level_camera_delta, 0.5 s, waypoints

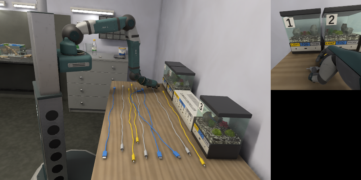R 178 474 1339, 23 69 68, 97 -9 -24, 13, tips 17 27 106, 18 67 108, 6 44 74. Base. Camera 491, 3 35 94, 100 -8 0

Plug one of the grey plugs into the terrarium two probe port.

R503518501500501500499t500500500i500500500m500499500 B500500500
